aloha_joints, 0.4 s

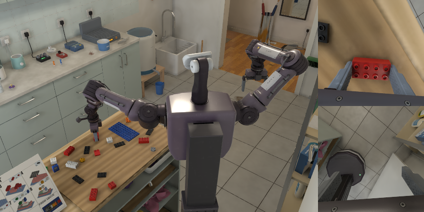R joints -8 137 12 107 -73 44 123, 421 -379 335, 0 0 -100, 0 -100 0, 110. L joints -59 120 11 77 -41 25 25, 438 561 26, 0 0 -100, 99 13 0, 63. Torso joints 787. Base. Camera -1078 221 1270, 82 -3 -56, -5 -100 -2
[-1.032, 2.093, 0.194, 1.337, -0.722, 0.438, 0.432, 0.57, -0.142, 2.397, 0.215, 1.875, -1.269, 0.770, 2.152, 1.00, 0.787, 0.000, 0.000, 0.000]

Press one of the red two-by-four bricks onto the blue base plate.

[-0.984, 2.095, 0.219, 1.386, -0.784, 0.416, 0.532, 0.48, -0.141, 2.397, 0.215, 1.874, -1.269, 0.770, 2.152, 1.00, 0.787, 0.000, 0.000, 0.000]
